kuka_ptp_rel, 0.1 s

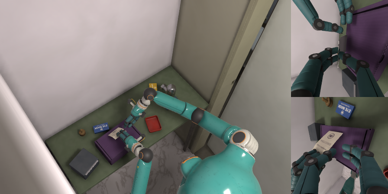R joints 63 24 -20 75 69 -85 126, 582 -19 136, 12 64 -76, 6 -77 -63, 14, tips 0 -17 146, 12 15 146, -12 15 147. L joints 41 17 -32 118 -8 -83 41, 556 59 157, 88 -10 -47, -47 5 -88, 0, tips 0 4 144, 12 -8 146, -12 -7 146. Torso joints 471. Base. Camera 13 509 1660, 34 -41 -85, -73 -68 3

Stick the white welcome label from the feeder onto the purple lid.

R: GRIP(14.2)
L: SET_thumb({thumb_x 0.0, thumb_y 0.9, thumb_z 1.4})
L: SET_middle({middle_x 0.0, middle_y 0.3, middle_z -0.9})
